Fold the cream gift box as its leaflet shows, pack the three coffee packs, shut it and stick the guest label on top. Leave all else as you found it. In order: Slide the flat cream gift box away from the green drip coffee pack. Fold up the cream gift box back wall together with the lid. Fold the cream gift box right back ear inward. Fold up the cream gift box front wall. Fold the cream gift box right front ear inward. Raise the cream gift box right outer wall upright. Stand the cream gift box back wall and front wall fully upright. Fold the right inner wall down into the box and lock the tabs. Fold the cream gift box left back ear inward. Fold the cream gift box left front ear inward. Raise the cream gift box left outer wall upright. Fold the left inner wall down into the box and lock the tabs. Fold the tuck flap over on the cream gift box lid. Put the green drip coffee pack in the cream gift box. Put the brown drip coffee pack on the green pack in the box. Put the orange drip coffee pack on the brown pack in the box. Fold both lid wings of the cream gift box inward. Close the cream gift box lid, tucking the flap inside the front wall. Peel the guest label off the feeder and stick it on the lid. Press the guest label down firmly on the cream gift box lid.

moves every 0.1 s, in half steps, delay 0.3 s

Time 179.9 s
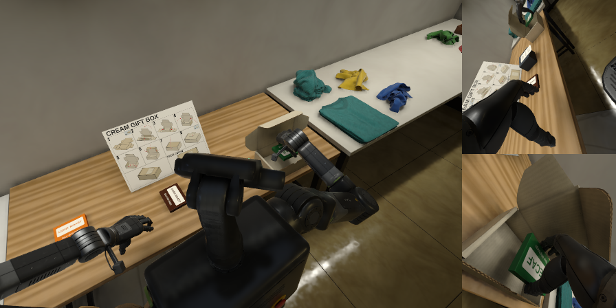C545 R556703458538589525450497587085t515498624i521598626m505598625r487594621l472596607e596679365 L409700350483597517435502424096t515512623i521396625m504394625r488393621l472396602e366610270

hold
hold
hold
hold
hold
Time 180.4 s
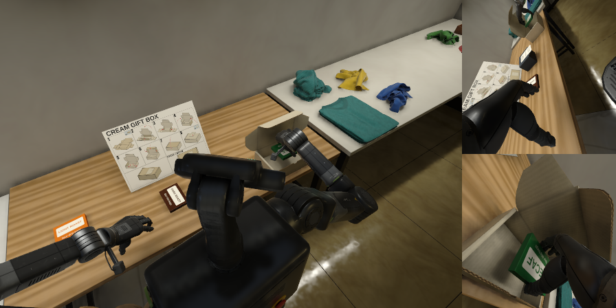C545 R556703458538589526450496587085t515498624i521598626m505598625r487594621l472596607e596679365 L409700350483597517435502424096t515512623i521396625m504394625r488393621l472396602e366610270

Rt501511501i500494501m499497500
hold
R496504502
R490524510
R486546517
R489562512
R495570504
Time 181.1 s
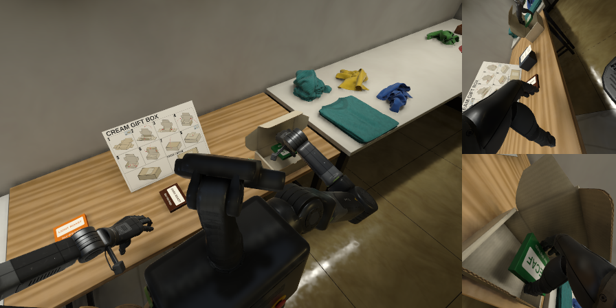C545 R556704459538589526450496587085t516498624i521598626m504598625r487594621l472596607e595679366 L409700350483597517435502424096t515512623i521396625m504394625r488393621l472396602e366610270

R498566499
R499556497
R499544497
R498534499
